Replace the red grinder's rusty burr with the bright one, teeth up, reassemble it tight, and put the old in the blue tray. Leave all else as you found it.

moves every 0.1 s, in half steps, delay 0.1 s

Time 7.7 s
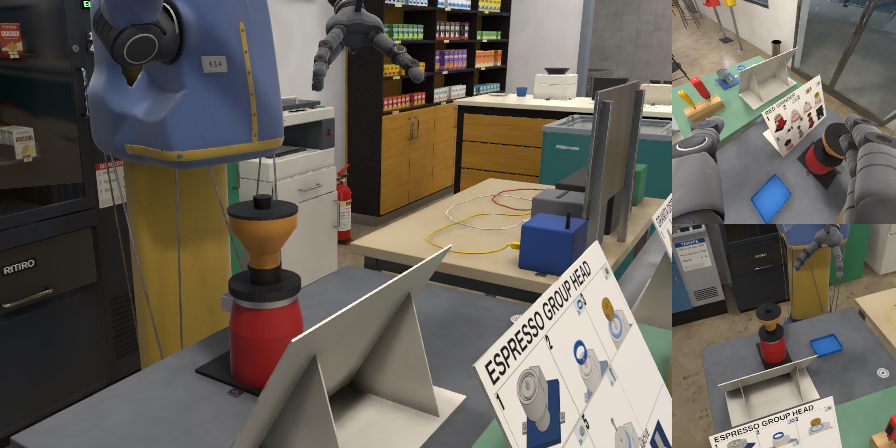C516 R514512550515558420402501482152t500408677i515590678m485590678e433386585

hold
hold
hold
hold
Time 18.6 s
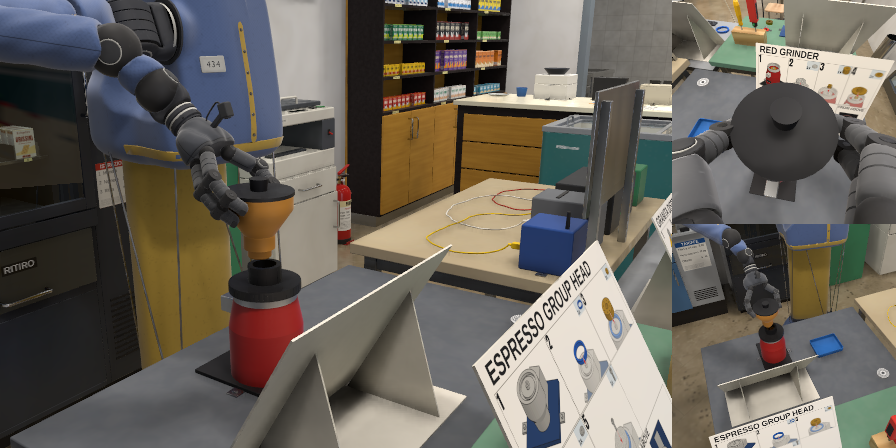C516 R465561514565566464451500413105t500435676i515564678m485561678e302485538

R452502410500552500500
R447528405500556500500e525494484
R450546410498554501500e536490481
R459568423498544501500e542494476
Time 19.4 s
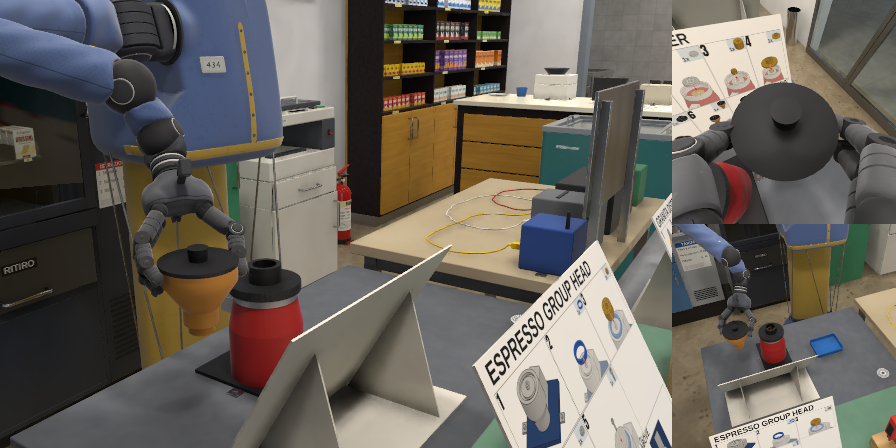C516 R446587478530567432408501460105t500435676i515564678m485561678e317485530

R475610462498524501500e559522473
R480604468498520499500e554526477
R485596477500516500500
R491572489e528536489
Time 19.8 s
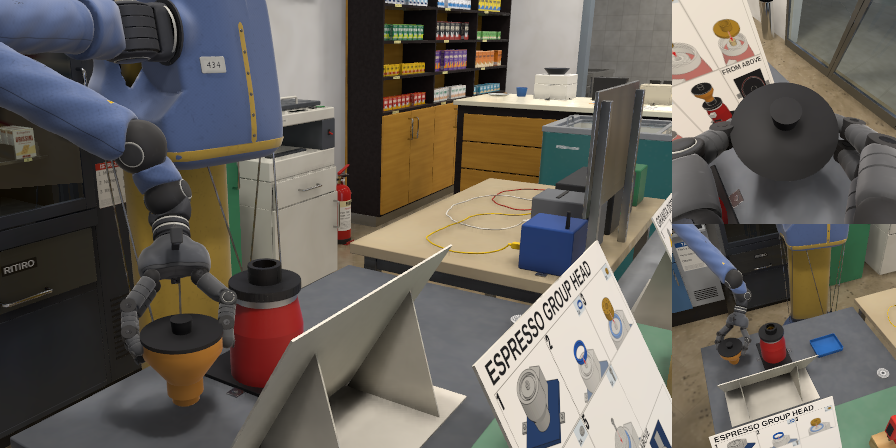C516 R442610470519567428403500475105t500435676i515564678m485561678e329491524

R496548499e505538497
R495530503498502499500e496536501
R497520503e498526499
R499510504500500500500e499514502
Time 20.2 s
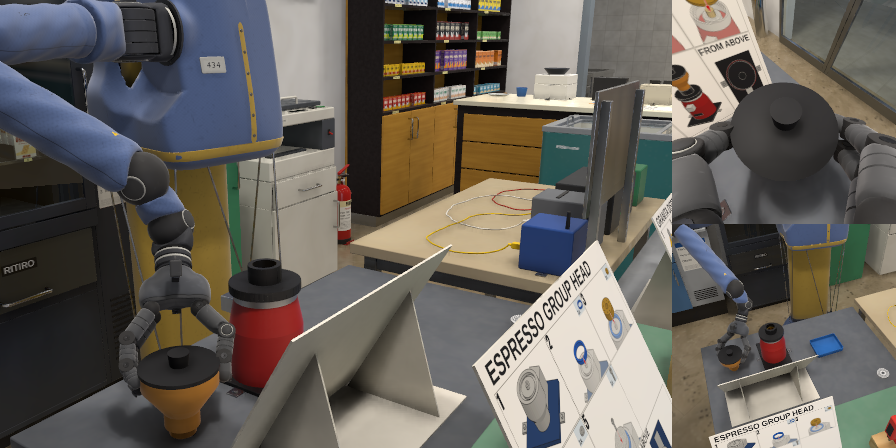C516 R441619469517566427403500477105t500435676i515564678m485561678e330497524

Re496508501
hold
hold
hold
R501498502t500526499i500478500m500478499
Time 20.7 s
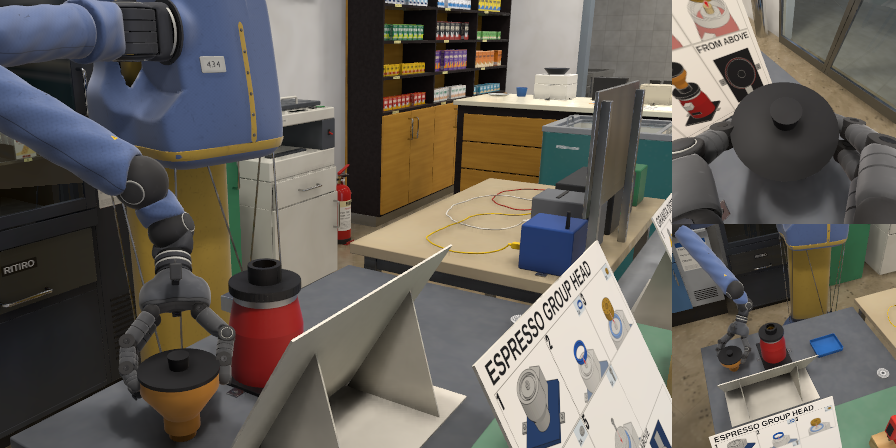C516 R441619469518566427403500476105t500435676i515564678m485561678e330498524

R501496502t500501500i500500501m500500501
Rt500499500i500501500m500501500
Rt500498500i500502500m500502500
Rt500497500i500503500m500503500
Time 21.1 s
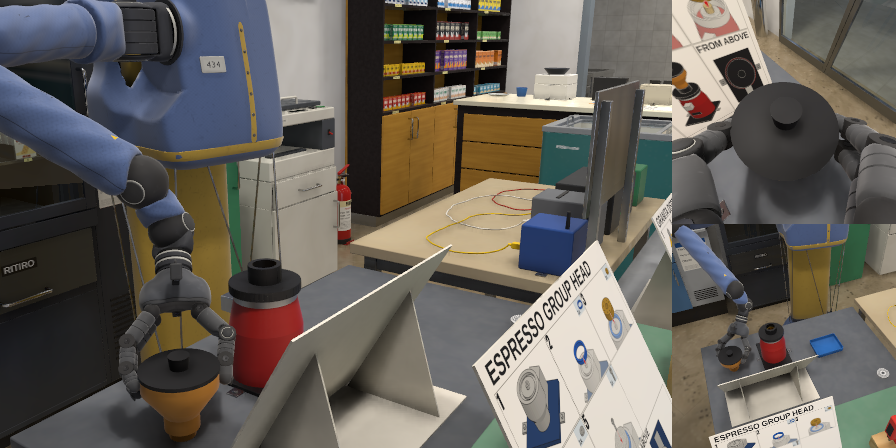C516 R441619469518567427403500476110t500433676i515567678m485564678e330498524

Rt500492500i500507500m500507500
Rt500485500i500515500m500515500
Rt500488500i500511500
Rt500494500i500505500
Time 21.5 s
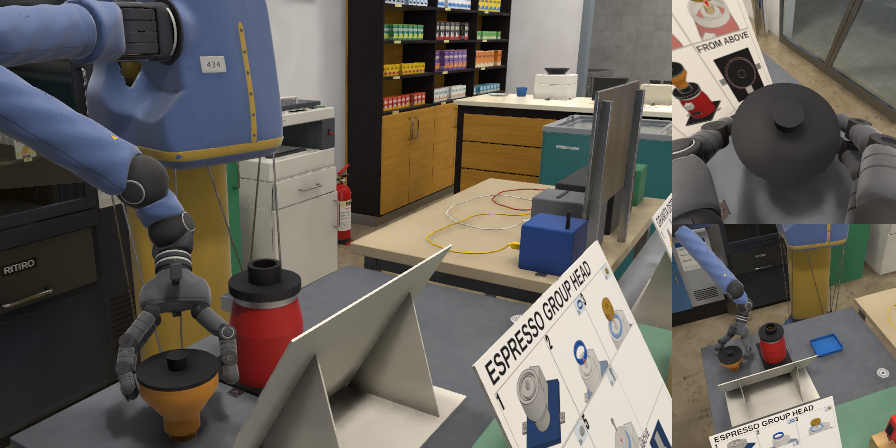C516 R441619469518567428403500476136t500419676i515579678m485577678e330498524

hold
hold
hold
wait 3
R499476504
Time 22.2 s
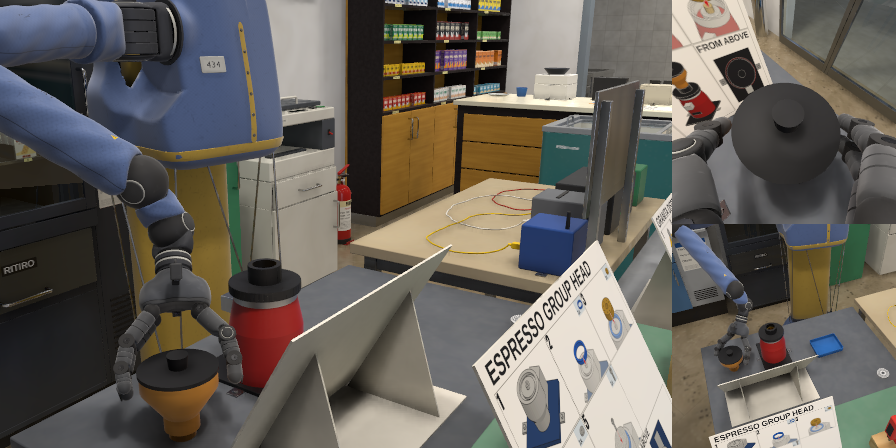C516 R441619469518567428403500476138t500418676i515579678m485579678e330498524

R501450504
R501422504501502498500
R506404508503506495500
R515408523514518485500
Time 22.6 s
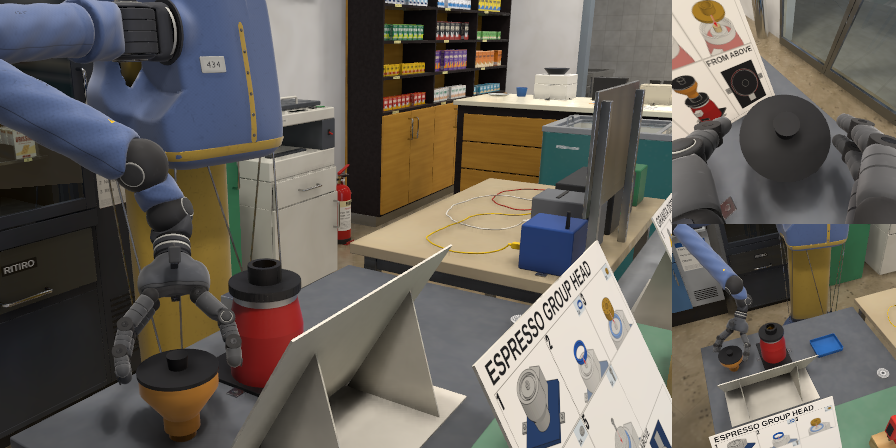C516 R441607470518567428403502477138t500418676i515579678m485579678e325494526

R525422538527532476500
R528438543533542472500
R529448545533548472500
R530454550535550472500
